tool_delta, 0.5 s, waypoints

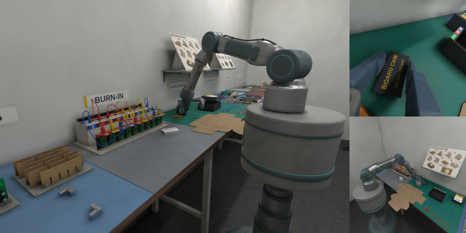R 81 353 1445, -1 62 79, 100 -6 6, 51. Base. Camera 1177, 0 27 96, 100 0 0

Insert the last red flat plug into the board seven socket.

R503509501470498523497 B500500500
